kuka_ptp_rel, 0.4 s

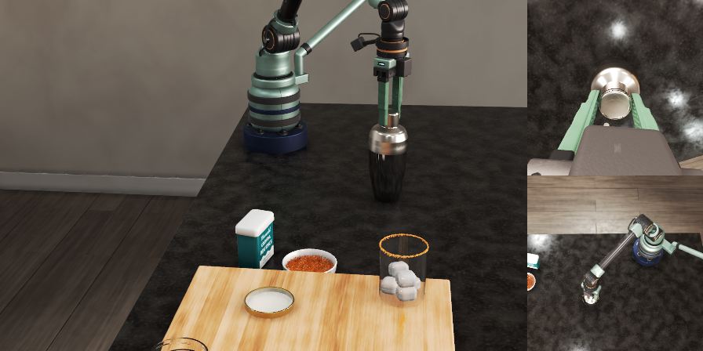R joints 3 25 87 69 -17, 458 -22 197, -1 0 -100, 25 -97 0, 41. Camera 1680 -1213 781, -76 53 -39, 58 81 -3

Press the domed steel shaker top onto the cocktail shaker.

PTP_REL {A1 0.10, A2 0.70, A3 0.81, A4 -1.50, A5 -0.10}
GRIP(30.2)
